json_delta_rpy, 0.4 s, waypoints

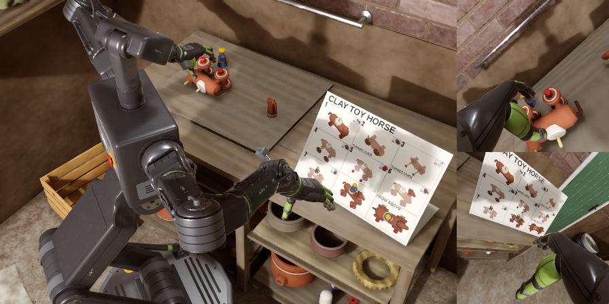R 353 -348 197, 0 0 -100, 100 0 0, 96, tips 15 -12 123, 21 106 124, 4 106 125, -13 107 122, -28 104 102. L 394 460 121, 35 12 -93, -89 -27 -37, 76, tips 15 -1 124, 24 -92 126, 7 -92 125, -10 -41 66, -21 -39 60. Base. Camera -204 -1163 1359, 28 66 -70, 91 -41 -3

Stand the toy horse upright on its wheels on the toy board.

{"right": {"position": {"x": -0.1, "y": 0.2, "z": 0.2}}, "left": {"position": {"x": -23.4, "y": 8.9, "z": -19.9}, "rotation": {"roll": 0.2, "pitch": -0.5, "yaw": -0.1}, "thumb": {"thumb_x": 0.1, "thumb_y": 0.2, "thumb_z": 0.0}, "index": {"index_x": 0.0, "index_y": -0.3, "index_z": 0.0}, "middle": {"middle_x": 0.0, "middle_y": -0.3, "middle_z": 0.0}, "ring": {"ring_x": 0.0, "ring_y": -0.1, "ring_z": 0.3}, "little": {"little_x": -0.5, "little_y": -0.1, "little_z": -0.6}}, "base": {"forward": 0.1, "left": -0.1, "turn_left": 0.0}}
